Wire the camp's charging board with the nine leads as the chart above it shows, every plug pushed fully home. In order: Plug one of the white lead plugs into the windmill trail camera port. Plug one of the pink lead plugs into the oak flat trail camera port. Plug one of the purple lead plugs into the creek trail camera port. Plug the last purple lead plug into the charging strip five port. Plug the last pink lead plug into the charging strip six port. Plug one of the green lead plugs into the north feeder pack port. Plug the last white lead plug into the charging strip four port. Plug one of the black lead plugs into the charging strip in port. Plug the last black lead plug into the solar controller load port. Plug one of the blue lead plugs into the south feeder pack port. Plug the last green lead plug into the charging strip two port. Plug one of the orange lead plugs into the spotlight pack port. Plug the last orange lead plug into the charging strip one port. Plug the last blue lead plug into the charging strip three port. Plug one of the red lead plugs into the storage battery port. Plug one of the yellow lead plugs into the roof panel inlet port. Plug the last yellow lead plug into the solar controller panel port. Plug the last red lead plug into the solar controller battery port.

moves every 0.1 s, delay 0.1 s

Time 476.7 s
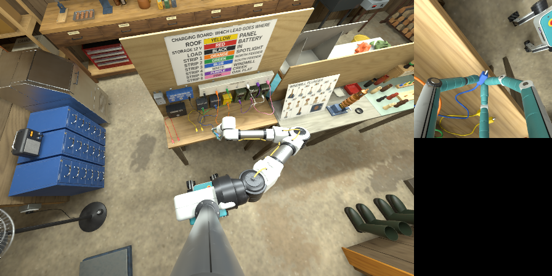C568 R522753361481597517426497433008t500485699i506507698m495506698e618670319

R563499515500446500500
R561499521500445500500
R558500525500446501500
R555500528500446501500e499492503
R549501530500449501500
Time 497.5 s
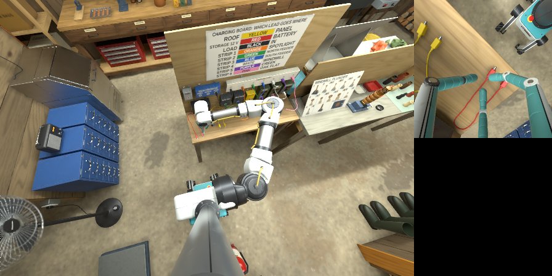C568 R493743366502600503411503454026t500481699i517510699m483510699e579648348

R491517494
R496508496499502501500
hold
hold
hold
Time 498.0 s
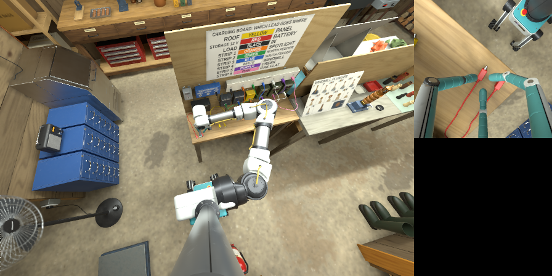C568 R489751363500600500408500460026t500481699i517510699m483510699e576653349

R500507499
R500515499
R500520499e499510500
R500519499e499508500
R499514499
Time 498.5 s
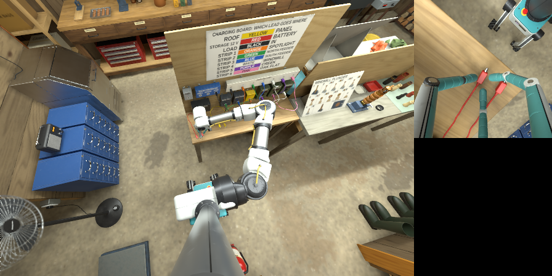C568 R489757363500600500408500460026t500481699i517510699m483510699e575656349

R499509499501500500500t500502500i498499500m502499500
R499504499t500504500i496498500m504497500
Rt500504500
Rt500501500i499499500m501499500
Rt500505499i494496498m506497498
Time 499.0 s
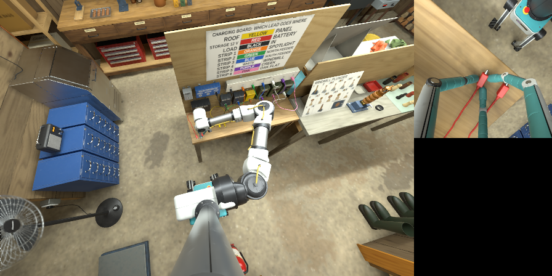C568 R489759363500600500408500460019t500484699i514508699m486508700e575657350

Rt500506498i492495497m508495497
R500499499500499500500t500505498i494496498m506496498
R500498499500498500500t500506498m505495498
R502497500500495500500i499497499
R505496501500488500500m504494498
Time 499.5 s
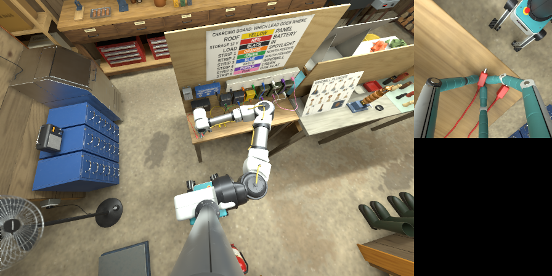C568 R490759364500600500409500458013t500485699i509507698m489507699e575657349

R510495503500479500500t500507498i498497499
R515496506500467500500m504493498
R520497510500457500500i498496499
R523498512500450500500e519493493
R523499515500447500500t500508497i497495498m505492497e518492493
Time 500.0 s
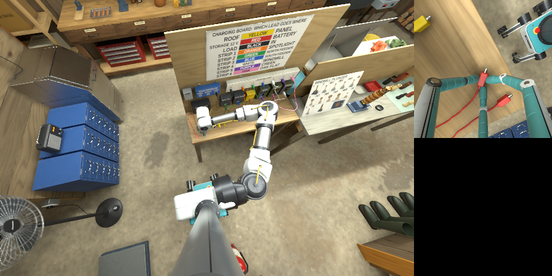C568 R495758366500600500431500427013t500486699i509506698m489507699e579656348

R522499517500446500500t500509497i496495498m506492497e515492494
R519500517500448500500m506491497e512493495
R516501515501455500500e509497496
R512501513501463500500e507497497
R508501509501474500500
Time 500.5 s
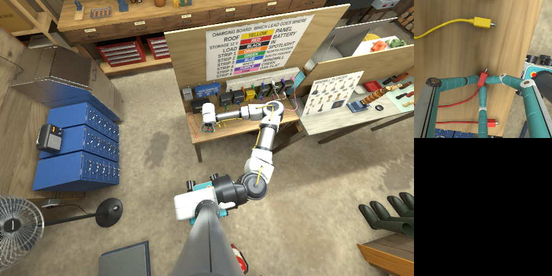C568 R503759373500600500494500400012t500486699i509506698m489506698e584653346

R505501505500483500500t500507498i498496499m505494498
R502500502500491500500t500502499i499499499m502498499
Rt500499500i501500500m499500500
Rt500499500i501501500m499501500
Rt500499500i502501500m498501500
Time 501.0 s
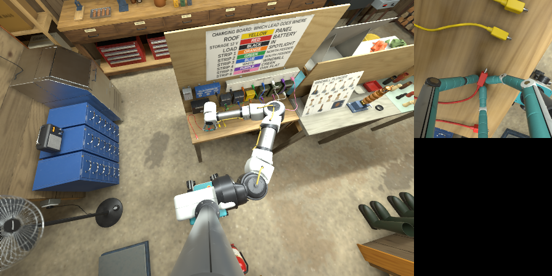C568 R505759375499600500513500401015t500484699i510507698m488507699e585652346

Rt500498500i502501500m498501500
Ri502500500
hold
hold
R499496499
